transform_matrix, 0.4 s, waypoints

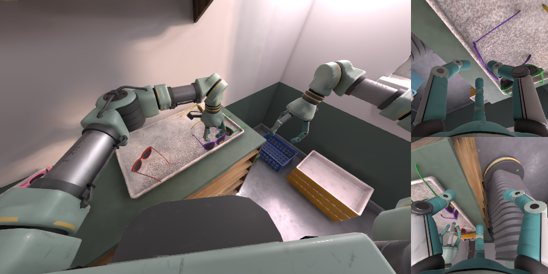R 461 -364 177, -10 33 -94, -97 20 17, 95, tips 0 -56 147, 48 28 147, -48 28 146. L 523 -80 120, 0 0 -100, 91 41 0, 37, tips 0 26 147, 24 -14 147, -23 -14 147. Base. Camera 104 -11 597, 65 -6 -76, -10 -99 0
right matrix: -0.243 -0.965 -0.098 0.461 -0.923 0.199 0.329 -0.364 -0.298 0.170 -0.939 0.177; gripper: 0.095; thumb: 0.000 -0.056 0.147; index: 0.048 0.028 0.147; middle: -0.048 0.028 0.146
left matrix: -0.408 0.913 -0.001 0.523 0.913 0.408 0.002 -0.080 0.002 -0.001 -1.000 0.120; gripper: 0.037; thumb: 0.000 0.026 0.147; index: 0.024 -0.014 0.147; middle: -0.023 -0.014 0.147
base: 0.000 0.000 0.000

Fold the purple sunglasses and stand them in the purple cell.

right matrix: -0.244 -0.965 -0.098 0.461 -0.923 0.200 0.328 -0.365 -0.297 0.170 -0.940 0.176; gripper: 0.096; middle: -0.049 0.029 0.147
left matrix: -0.389 0.921 -0.002 0.523 0.921 0.389 0.003 -0.079 0.004 -0.001 -1.000 0.070; gripper: 0.021; thumb: 0.000 0.017 0.147; index: 0.017 -0.009 0.147; middle: -0.016 -0.010 0.147
base: 0.000 0.000 -0.001
